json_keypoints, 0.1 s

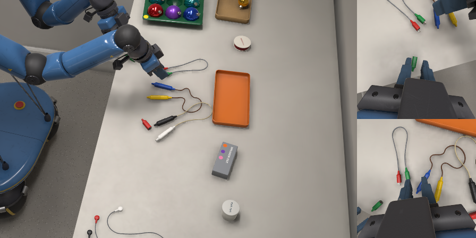R 722 -26 68, 40 33 -86, 60 -80 -3, 23. L 590 59 64, 53 -17 -83, -31 -95 0, 24. Camera 950 -1210 1398, -8 60 -79, 97 22 7
{"right": {"points": [674.5, -65.7, 171.1, 709.1, -9.1, 68.9, 735.1, -43.5, 67.7]}, "left": {"points": [525.4, 79.3, 163.7, 582.7, 37.9, 64.3, 596.3, 79.7, 64.5]}}

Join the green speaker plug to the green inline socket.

{"right": {"points": [680.4, -35.9, 169.4, 713.2, 19.7, 66.0, 740.7, -13.5, 65.8]}, "left": {"points": [518.2, 85.5, 164.0, 574.1, 43.2, 64.1, 588.3, 84.8, 64.2]}}
